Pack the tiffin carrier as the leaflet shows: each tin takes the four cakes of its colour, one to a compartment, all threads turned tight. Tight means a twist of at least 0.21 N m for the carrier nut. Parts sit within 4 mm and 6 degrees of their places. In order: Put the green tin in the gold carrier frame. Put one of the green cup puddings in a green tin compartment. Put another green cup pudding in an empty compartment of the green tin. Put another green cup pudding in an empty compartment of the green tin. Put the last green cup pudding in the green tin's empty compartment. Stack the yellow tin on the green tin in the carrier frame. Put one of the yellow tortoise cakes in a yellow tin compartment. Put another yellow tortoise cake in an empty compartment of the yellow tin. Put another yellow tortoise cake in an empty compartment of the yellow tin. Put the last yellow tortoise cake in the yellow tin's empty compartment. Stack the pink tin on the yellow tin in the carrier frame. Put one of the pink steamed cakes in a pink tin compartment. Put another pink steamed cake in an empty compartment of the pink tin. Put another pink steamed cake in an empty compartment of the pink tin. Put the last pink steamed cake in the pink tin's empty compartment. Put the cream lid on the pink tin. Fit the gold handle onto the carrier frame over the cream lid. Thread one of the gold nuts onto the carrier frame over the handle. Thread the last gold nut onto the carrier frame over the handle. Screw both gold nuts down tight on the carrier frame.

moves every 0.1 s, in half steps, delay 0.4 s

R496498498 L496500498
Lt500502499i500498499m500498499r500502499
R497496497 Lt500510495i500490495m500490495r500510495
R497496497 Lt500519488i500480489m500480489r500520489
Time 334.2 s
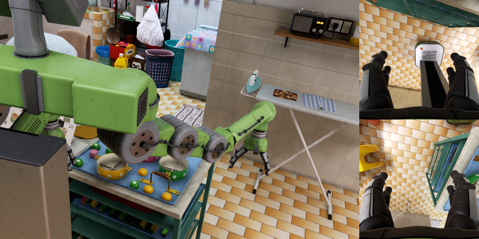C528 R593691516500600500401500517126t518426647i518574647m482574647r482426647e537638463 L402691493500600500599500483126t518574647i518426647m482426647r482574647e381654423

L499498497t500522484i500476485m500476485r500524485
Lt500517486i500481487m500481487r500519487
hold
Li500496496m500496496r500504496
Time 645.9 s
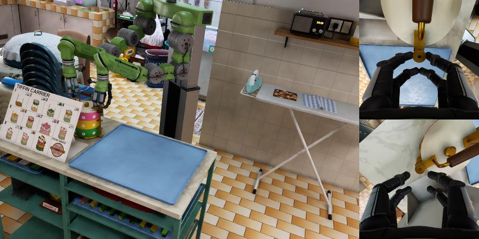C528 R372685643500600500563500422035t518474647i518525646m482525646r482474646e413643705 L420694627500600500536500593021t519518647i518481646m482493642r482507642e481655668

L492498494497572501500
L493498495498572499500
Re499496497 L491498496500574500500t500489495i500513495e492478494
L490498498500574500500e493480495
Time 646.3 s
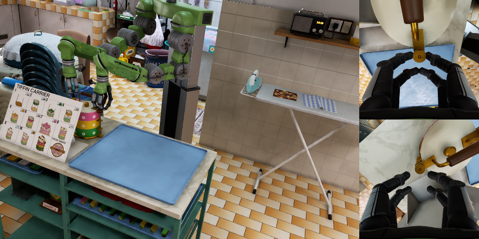C528 R372685643500600500563500422035t518474647i518525646m482525646r482474646e413643705 L419696626500600501555499584021t519519647i518481646m482493642r482507642e481655668

L491498500499568502500t500491497i500510497e493484497
L493498501499546502500t500497499i500503499m500501500r500499500
L497498501500522500500t500500501i500499500m500499500r500501500
R502498505 Lt500501500i500499500
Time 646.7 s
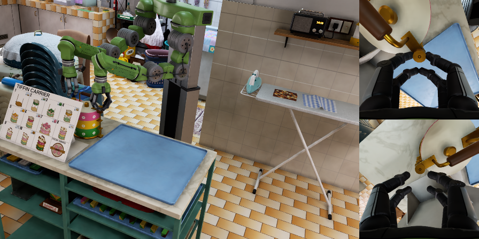C528 R372685643500600500563500422035t518474647i518525646m482525646r482474646e413643705 L418696625501600500590499543021t519519647i518482646m482493642r482507642e479652667

L501500503t500501500i500498500m500498500r500502500
Lt500502499i500498500m500497500r500503500
Lt500505499i500495500m500491501r500509501
Li500496500m500488503r500512503
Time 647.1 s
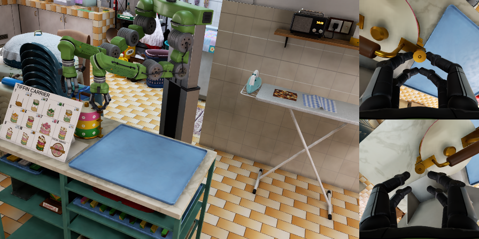C528 R372685643500600500563500422035t518474647i518525646m482525646r482474646e413643705 L416696625500600500600500509024t519520647i518480646m482493642r482507642e479649667

Lt500502500m500488503r500511503
L503498503500494500500m500492503r500508503
L507498503500460500500m500495501r500505501
L513498506500422500500m500497501r500503501
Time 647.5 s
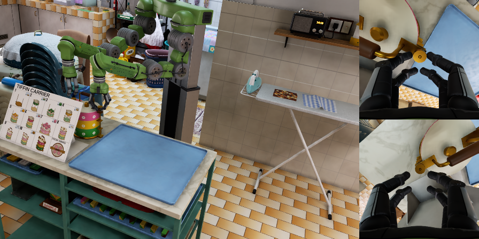C528 R372685643500600500563500422035t518474647i518525646m482525646r482474646e413643705 L416696625500600500600500509030t519523646i518478647m482489643r482511643e479649667

R503508503 L516498509500404500500
R505520502499502502500 L515498511500400500500
R505534502 L512498512500400500500r500501500
R505542502 L509498515500400500500e502516505
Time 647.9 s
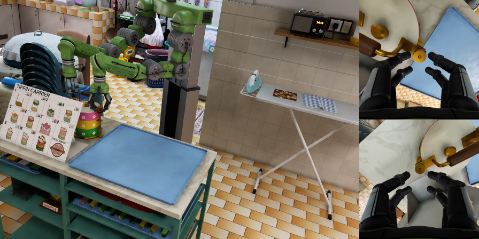C528 R372685643500600500563500422035t518474647i518525646m482525646r482474646e413643705 L416696625500600500598500521034t519525646i518475647m482477646r482523646e479650667

R503536503 L507500518500402500500
R503526503t500503500i500498500m500498500r500502500 L505500518501408498500t500498500i500503500m500503500r500498500
R500510504498502499500t500505500i500496500m500496500r500508500 L502496510500444500500t500496500i500505500m500505500r500496500
R502504505498504499500t500505500i500496500m500496500r500505500 Lt500496500m500505500r500496500
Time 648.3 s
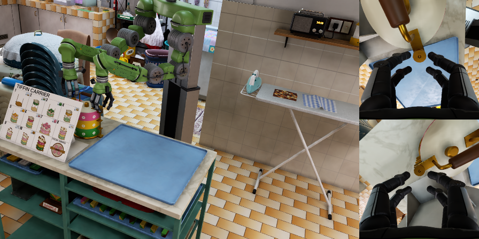C528 R372689643500600500562500422035t518474647i518525646m482525646r482474646e414645706 L419696626500600500559500581034t519525646i518475647m482476647r482524646e481656668

Rt500505500i500496500m500496500r500505500 Lt500496500i500505500m500505500r500496500
Rt500505500i500496500m500496500r500504500 Lt500496500i500505500m500504500r500496500
Rt500501500i500496500m500496500r500504500 Lt499500500i500500499m500503500r500496500
Rt500502499i500499500m500498500r500501500 Lt500497499i500505498m500504499r500497499
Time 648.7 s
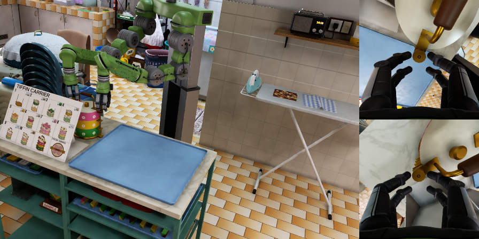C528 R373695643500600500562500422031t518477647i518524646m482524646r482477646e414648706 L420696629500600500503500600030t519523646i518477647m482478647r482523646e481659669

R502498505500506500500t500507497i500492497m500493497r500507497 L501500503500508500500t500492497i500514495m500511496r500490496
R499498508500538500500t500513495i500484494m500486494r500514494 L502498496500540500500t500486495i500521492m500518492r500483493
R496498514500570500500t500517493i500479491m500482492r500519491 L500498491500574500500t500486494i500522491m500516492r500484493
R497496516500588500500t500516494m500487495r500513494 L498498490498592499500t500485494i500523491m500511495r500489495
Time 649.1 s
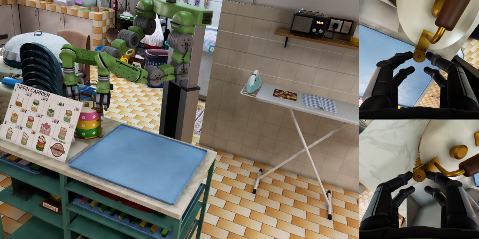C528 R372695643500600500561500421024t518480647i518521647m482519646r482483646e414648707 L420696629500600500502500600025t519520647i518479647m482483647r482518646e481659669

R499496517500592500500t500516494i500479492r500508497 L496498489498596499500e492476492
R501496518502590501500 L493498490500596500500r500491497e491474491
R503496517502590501500 L491498491500596500500e491476491
R506496516499592502500 L490496493499596502500e492480494
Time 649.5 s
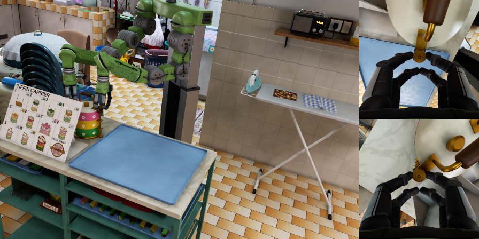C528 R372696644500600500538500408021t518482646i518519646m482507642r482495641e414649707 L420696628500600501530499595022t519519646i518481646m482495642r482507642e481657668

R508496517500586500500t500511496i500484495m500495498r500505498 L489496495499590502500t499489496i500517494m500506497r500493497e492482494
R506496511500556500500t500504498i500495498m500498499r500502499 L492498499499560502500t500496499i500506498m500502499r500498499e493486495
R502496505500520500500t500499500i500500499m500501500r500499500 L498498499500520500500t500501500i500499500m500499500r500501500
R498498499500470500500t500499500i500501500m500501500r500499500 L507498503500468500500m500499500r500502500
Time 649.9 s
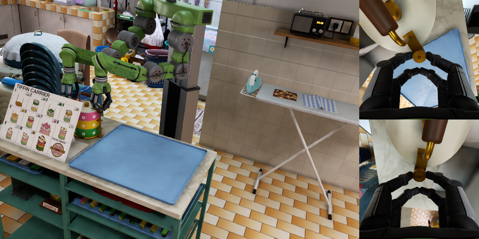C528 R372696647500600500473500404021t518482646i518519646m482507642r482495642e415651709 L418696625501600500585499553022t519519646i518481646m482495642r482507642e480652667

R496498494500428500500t500499500i500502500m500502500r500498500 L513498506498424499500t500501500i500498500m500499500r500502500
R498498490500408500500t500498500i500502500m500502500r500498500 L514498508500406500500t500502500i500498500m500498500r500502500
R500498489500404500500t500494500i500505500m500508501r500492501 L515498511500402500500t500505500i500496500m500493501r500507501
R502498490500406500500m500511503r500487503 L514498513500402500500t500505500m500486503r500512502
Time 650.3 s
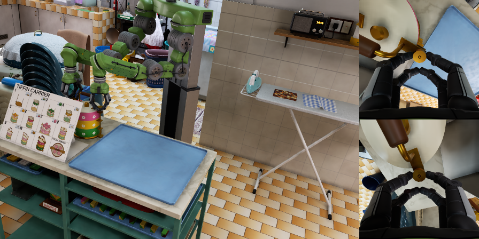C528 R373695648499600500436500423023t518481647i518520646m482508642r482494642e415653710 L416696625500600500599500512024t519520646i518480646m482494642r482508643e479649667

R502498490500406500500t500504500i500497500m500505504r500493504 L511498516500404500500t499497500i500503500m500493504r500505503
R505498489498406499500t500505500e498488495 L507500518500404500500t499496500i500505500r500501503e500514504
R508498492498414499500t500505500 L503500517500410500500t500496500r500499502
R505496498500448500500t500505500i500495500 L502498510500446500500t500496500i500505500r500499500
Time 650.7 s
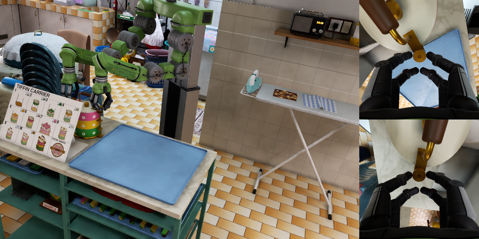C528 R372695646500600500491500400029t518478647i518523646m482511643r482491643e414650708 L419696626500600500573500568030t519523646i518477646m482491643r482511643e480654668

R501496503500492500500t500503499i500497499m500497499r500503499 L501498503500492500500t500496500i500500499r500499500
R499498508500538500500t500508497i500488496m500489496r500511496 L500498496500540500500t500499500i500504499m500503499r500496499
R496498514500572500500t500513494i500480492m500482492r500518492 L500498491500574500500t500493497i500512496m500511496r500489496
R497498516499588502500t500515494i500478491m500483492r500517492 L496498489500590500500t500488495i500520492m500519492r500482492
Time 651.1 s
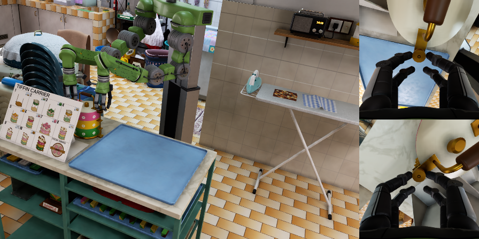C528 R372696643500600500555500417026t518480647i518521647m482517647r482483646e414648707 L420696629500600500512500599026t518521646i518479647m482484647r482517647e482658669

R499498517500592500500t500515494i500479492m500488495r500512495 L493498490500594500500t500486494i500522491m500518492r500482492
R501498518500590500500 L492498492500594500500t500486494i500522491m500513494
R503498519500590500500m500490496r500510496 L490498493500594500500i500521492e491476491
R505496518500590500500t500514495i500481493m500491496r500509496 L489496495499592502500t500486495e492474494
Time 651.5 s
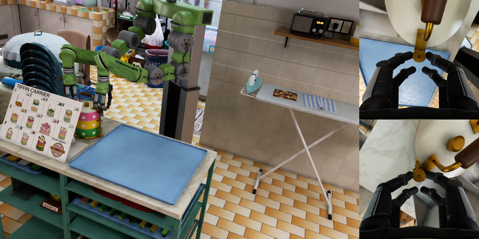C528 R372695644500600500538500407021t518482646i518519646m482507643r482493643e414648707 L420696627500600500532500595022t519519646i518481646m482488645r482512645e481657668

R508498517500584500500t500510496i500486495m500493497r500507497 L488498497499588502500t500489496i500516494m500509496r500491496e491478496
R506498511500556500500t500503499i500495499m500498499r500502499 L493498501499558502500t500496499i500506498m500503499r500497499
R504498506500520500500t500499500i500500499m500501500r500499500 L498498504500520500500t500500499i500499500m500499500r500501500
R500498500500468500500t500499500i500501500m500501500r500499500 L507498505498468499500t500501500i500499500m500499500r500501500
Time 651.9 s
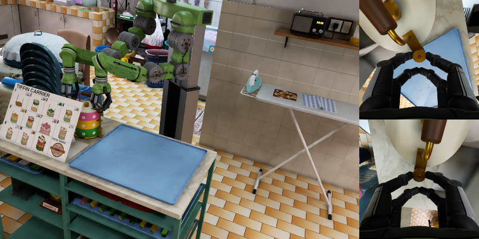C528 R372695647500600500472500404020t518482646i518519646m482506643r482494643e415652709 L418696625501600501585499552020t519518646i518482646m482495643r482506643e480652667

R496498494500428500500t500498500i500501500m500502500r500498500 L513498506498424499500t500502500i500499500m500498500r500502500
R495498491500408500500t500498500i500502500m500502500r500498500 L514498508500404500500t500502500i500498500m500498500r500502500
R498496490500406500500t500495500i500505500m500508501r500492501 L515498511500402500500t500505500i500494500m500492501r500508501
R503498488500406500500t500495500i500506500m500513502r500487502 L512498512500404500500t500506500i500494500m500487502r500513502
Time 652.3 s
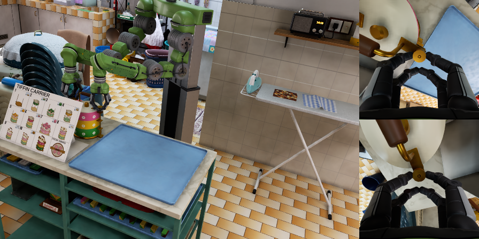C528 R373695648499600500436500423023t518481646i518520646m482507643r482493643e415653710 L416696624500600500599500512023t519519646i518481646m482494643r482507643e479649667

R505498489500406500500t500503500i500498500m500506503r500494503e497488492 L511498516500404500500t500498500i500503500m500494503r500506503e503516503
R507498490500406500500 L508500517500404500500t500494500i500504500e500514504
R508498492500412500500t500505500i500490500 L506500516500410500500t500491500i500505500
R504496495498448499500t500505500i500496500 L502498510500446500500t500496500i500505500
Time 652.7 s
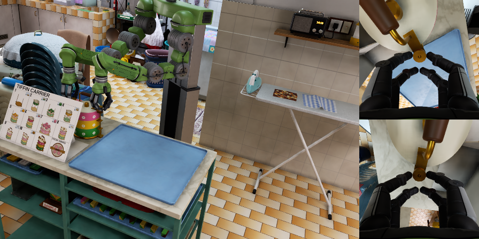C528 R371695646500600500490500400029t518478647i518523646m482510644r482490644e414650708 L419696626500600500573500568029t519523646i518478646m482490644r482510643e480654668

R503498503500492500500t500500499i500499500 L501498503500490500500t499500500i500501500m500501500
R498498510500538500500t500506498i500493498m500492498r500507498 L500498496500540500500t500495498i500509497m500509497r500492497
R496500514500572500500t500511496i500484494m500484494r500515494 L498500490500576500500t500489495i500516493m500516493r500484493
R497498516499588502500t500516494i500478491m500480491r500520491 L496498489500590500500t500485494i500521491m500520491r500480491
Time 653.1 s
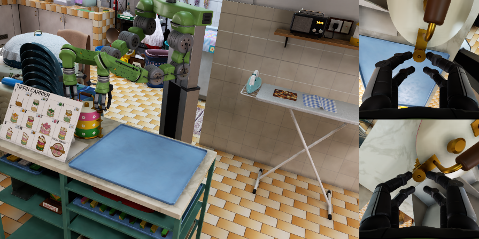C528 R372695643500600500555500417025t518480647i518521646m482517647r482483646e414648706 L420696628500600500512500599026t519520646i518479647m482484647r482517646e482658669

R499498517499590502500 L493498490500592500500m500513494r500487494
R501498518500592500500m500489495r500511495 L492498492500594500500i500520492m500511495r500489496e490476493
R503498519500592500500t500514495i500480492m500490496r500510496 L490496493500594500500e490474493
R505498518500590500500i500481493m500491496r500509496 L489496495499594502500t500486495e492478494
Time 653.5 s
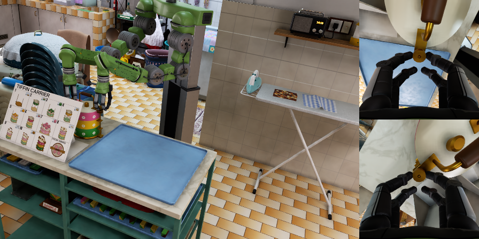C528 R372695644500600500538500407022t518481646i518519646m482509644r482490644e414648707 L420696627500600500533500595023t519519646i518481646m482492644r482509644e481657668

R508498517500584500500t500510497i500485495m500493497r500507497 L488496497499588502500t500489496i500515494m500508496r500492496e493482497
R506498511500556500500t500503499i500495499m500498499r500502499 L491496500499558502500t500496499i500505499m500503499r500497499e493486497
R504498506500520500500t500499500i500500499m500501500r500499500 L499498502500518500500t500501500i500499500m500499500r500501500
R497498501500468500500t500499500i500501500 L507498503500466500500i500499500r500501500
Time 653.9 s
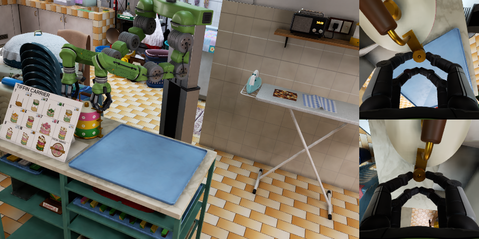C528 R372695647499600500472500404021t518482646i518519646m482505643r482494643e415651709 L418696625501600500585499552021t519519646i518481646m482495643r482506643e480652667

R495498496500428500500t500498500i500501500m500502500r500498500 L513498506500426500500t500502500i500499500m500499500r500502500
R496498489500408500500t500497500i500502500m500502500r500498500 L513498510500406500500t500502500i500498500m500498500r500502500
R500498489500406500500t500494500i500505500m500508501r500492501 L514500513500402500500t500505500i500495500m500493501r500508501
R503496488500406500500t500496500i500506500m500514502r500487502 L512498512500402500500t500505500i500496500m500486502r500513502
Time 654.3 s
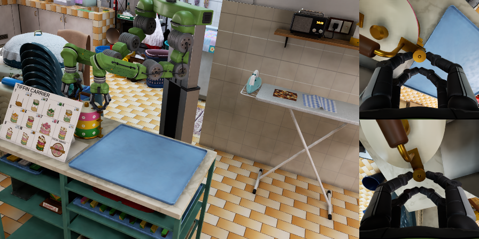C528 R373695648500600500436500423023t518481647i518520647m482506644r482493643e415654710 L416696624500600500599500513024t519520646i518480646m482493643r482507643e479649667

R505498489500406500500t500504500i500497500m500506503r500494503e497486492 L511498514500404500500t500497500i500503500m500493503r500506503e503514503
R505498489500406500500t500505500r500499502 L508500517501404498500t500496500i500504500m500498502
R506498492498412499500t500505500 L505500518501410498500t500496500i500504500
R506496496498444499500t500505500i500495500 L501498512500442500500t500496500i500504500
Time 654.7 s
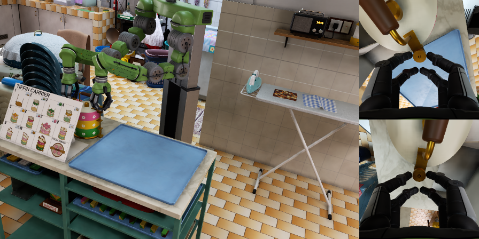C528 R372695646500600500490500400030t518477647i518523647m482510644r482490644e414650708 L419696626500600500573500568030t519523646i518478646m482491644r482510644e481654668

R504498502t500501500i500499500 L502498505t500496500i500499500
Rt500506498i500491497m500492497r500507498 Lt500499500i500501500m500501500r500499500
R503498503500500500500t500512495i500483493m500484493r500515494 Lt500495498i500510497m500509497r500491497
Rt500516494i500478491m500480491r500519492 Lt500489495i500519493m500516493r500483493
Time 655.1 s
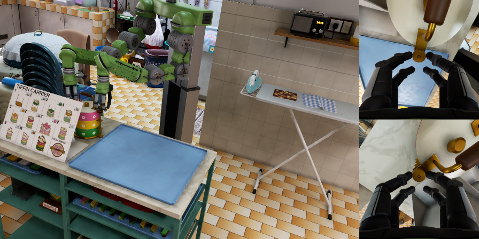C528 R372695643500600500555500417026t518480647i518521647m482516647r482483646e414648707 L420696628500600500512500599026t519521646i518479646m482483646r482517647e481658669

Rt500515494m500486494 Lt500486494i500523491m500519491r500480491
R500496504499506502500t500513495i500482494m500492497r500508497 L502498501500506500500i500521492m500512494r500487494
R499496508499540502500t500514495i500481493m500492497r500509496 L502498496500538500500t500485495i500522492m500511496r500489495
R496498514500576500500 L500498491500572500500r500489495
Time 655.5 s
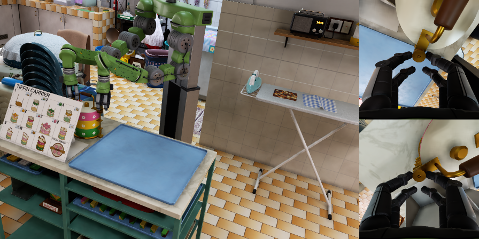C528 R373695643500600500563500422023t518481647i518520646m482509644r482490644e414648706 L420696629500600500503500600025t519520647i518479647m482486646r482514646e481658669

R496498518500594500500t500512496i500482494m500493497r500508497 L496498489500590500500m500511495
R498498519500596500500t500511496i500484495m500494498r500506498 L494498489499594502500
R501498518500596500500t500510496i500485495m500495498r500505498 L493500490499594502500t499487495i500519493m500509496r500490496
R503498519500598500500t500509497i500487496m500497499r500503499 L492500492497592501500t499487495i500517493m500508496r500492496e492478494
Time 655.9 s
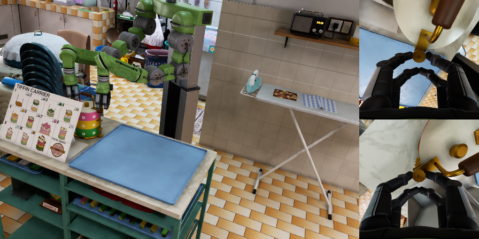C528 R372696643500600500553500415022t519482646i518519646m482505643r482493643e415648707 L420696628500600500514499599022t519519646i518481646m482494642r482505643e481658669

R505498518500598500500t500507497i500488496m500498499r500502499 L490498493498592499500t499488496i500516494m500507497r500493497e490476493
R508498517500590500500t500505498i500492497m500499499r500501499 L488498497500588500500t500491497i500512496m500505498r500495498e489480495
R508498512500560500500t500502500i500498500m500499500r500501500 L493498501500558500500t500497499i500504499m500502499r500498499e493488497
R504498506500520500500t500499500i500501500m500500499r500501500 L499498502499518502500t500501500i500499500m500499500r500501500
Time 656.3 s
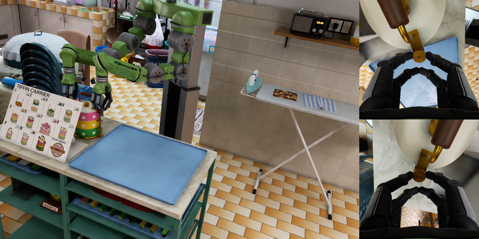C528 R372695646500600500486500401022t519482646i518520647m482505643r482493644e415651708 L419696626500600501573500568021t519519646i518482646m482495643r482506643e480654667

R500498500501468498500t500499500i500502500m500501500r500499500 L507498505499468502500t500502500i500499500m500499500
R496498494501424498500t500498500i500502500m500502500r500498500 L513498506500428500500t500502500i500498500m500498500r500502500
R496498489500404500500t500498500i500502500m500502500r500497500 L514500508500408500500t500502500i500498500m500498500r500502500
R499498488499400502500t500495500i500505500m500508501r500492501e498488495 L513500510500404500500t500505500i500495500m500492501r500508501e503516503
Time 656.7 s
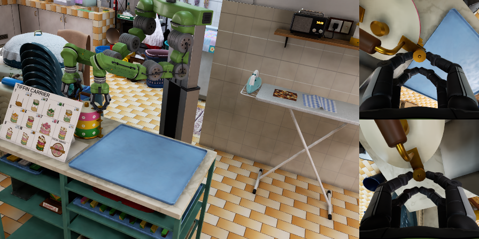C528 R373695649499600500432499427022t518481647i518520647m482506644r482492644e415654710 L416696624501600500599499517022t519519647i518481646m482494643r482506644e479650667

R501498487500402500500t500495500i500506500m500514502r500487502 L511498514500406500500i500495500m500487502r500513502
R503498488500402500500t500504500i500496500m500506503r500495502 L511498516500406500500t500496500i500503500m500494503r500506503
R505496489498402499500t500506500i500494500 L508498517500406500500t500495500r500501502
R508498492498410499500t500506500 L504498515501412498500t500495500
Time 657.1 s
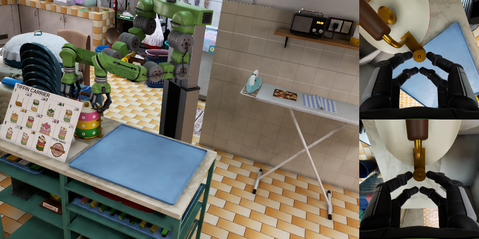C528 R372695647500600500469500405028t518479647i518523647m482508644r482491644e414651709 L418696625500600500583500556028t519522647i518479647m482492643r482509644e480653667

R506496496499446502500t500501499i500494499 L502498510501446498500t500495500i500505500
R502498501499490502500t500504499m500496499r500504499 L501500503500492500500t500497499i500505499m500504499r500496499
R499498508500540500500t500510497i500488496m500488496r500511496 L500500496500540500500t500492496i500512495m500512495r500488495
R498498514500576500500t500515494i500481492m500481491r500518492 L500498491500574500500t500487495i500519492m500519492r500481492
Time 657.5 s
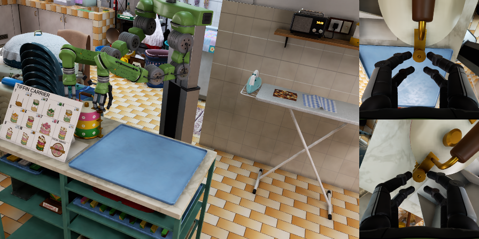C528 R372696644500600500540500409027t518480647i518523647m482517646r482482646e414648707 L420696628500600500528500596027t519521647i518478647m482483646r482517647e482657669

R497498516500592500500t500516493i500479491m500483492r500516492 L496498489500588500500t500486494i500520491m500516492r500483492e494478493
R498498519500594500500t500515495i500481493m500491496r500510496 L493498490499592502500t500485495i500521492m500512495e494476493
R503496519500596500500t500514495i500482493m500493497r500508497 L492496492499592502500r500489495e492478492
R505496518500596500500t500513496i500483494r500507498 L492496494500590500500e490480493
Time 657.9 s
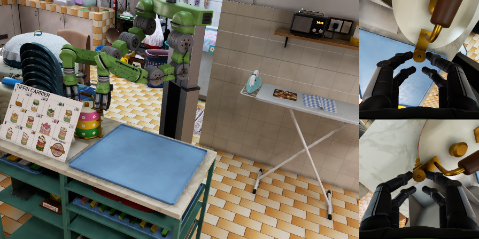C528 R372696643500600500551500414022t518481647i518520647m482512645r482487645e414648707 L420696628500600500516500599022t519519646i518481646m482488645r482512645e481658669

R505498518500594500500t500511496i500484494m500495498r500505498 L489498495500590500500i500520492m500510495e490480493
R508498517500588500500t500508497i500489496m500497499r500503499 L488498497499586502500t500490496i500515495m500507497r500493497e492480494
R506498511500560500500t500503499i500496499m500499500r500501500 L494498499499558502500t500496499i500505499m500502499r500497499
R504498506500520500500t500499500i500501500m500500499r500500499 L499498502500520500500t500501500i500499500m500499500r500501500
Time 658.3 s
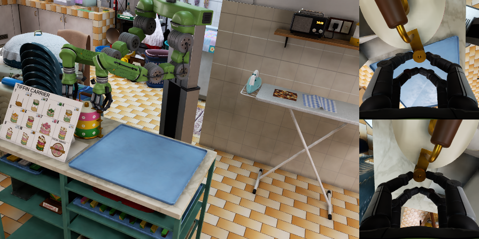C528 R372696646500600500485500401021t518482647i518519646m482505643r482494643e415651709 L419696626500600500574500567021t519518646i518482646m482494643r482506643e481654668

R497498501500466500500t500499500m500501500r500499500 L505498504500468500500i500499500m500499500
R493498495500424500500t500498500i500501500m500502500r500498500 L511498505500426500500t500502500i500499500m500499500r500502500
R496498489500404500500t500498500i500502500m500502500r500498500 L514498508500406500500t500502500i500498500m500498500r500502500
R499498488500402500500t500495500i500505500m500508501r500492501 L514500513500404500500t500505500i500494500m500492501r500508501
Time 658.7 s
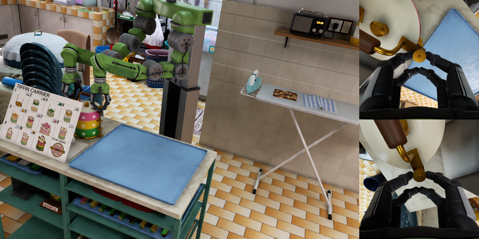C528 R373696648500600500432500427022t518482647i518520647m482506643r482493643e415654710 L417696624500600500599500516022t519518647i518481647m482494643r482506643e479650667

R501496487500402500500t500494499i500507499m500513502r500487502 L511498514500406500500t499506499i500494500m500486502r500513502
R503498488500402500500t500505500i500496500m500506503r500495503e497484492 L511498516500406500500t499496500i500504500m500494503r500506503e503514503
R507498490498402499500t500506500i500495500 L508500517501404498500t500495500i500505500
R508498492498408499500i500490500 L504498515501412498500t500495500i500506500
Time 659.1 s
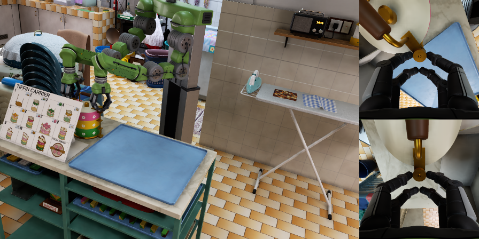C528 R372696647500600500469500405027t518479647i518522647m482508643r482491643e415651709 L418696625500600500583500556027t519522647i518479647m482492643r482508643e480653667

R504496495499444502500t500501500i500495500 L502498510500448500500t500495500i500505500
R502498501499492502500t500503499i500498499 L503498503500492500500t500494498i500509497m500507497r500493497
R500498509500540500500t500509497i500491497m500491497r500508497 L502500496500538500500t500489496i500517493m500515494r500485494
R497498516500576500500t500514495i500484494m500484494r500516494 L500500491500574500500t500486494i500523490m500519491r500481491
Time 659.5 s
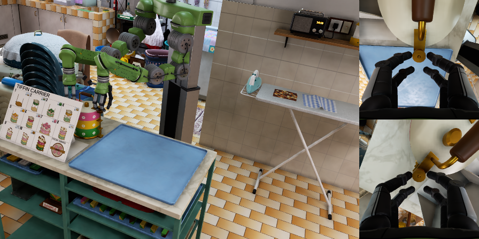C528 R372696644500600500540500408026t518480647i518523647m482517646r482483646e414648707 L420696628500600500527500596027t518521647i518479647m482483646r482517646e482657669

R496498518500592500500t500510496i500488496m500490496r500510496 L496498489500590500500t500486494r500486494
R499498517500594500500 L496498489498592499500t500485494i500523491m500511495r500489495
R501498518500596500500t500509497i500487496 L493498490497592501500e492478494
R503498517500596500500i500487495 L491498491499590502500e490476493
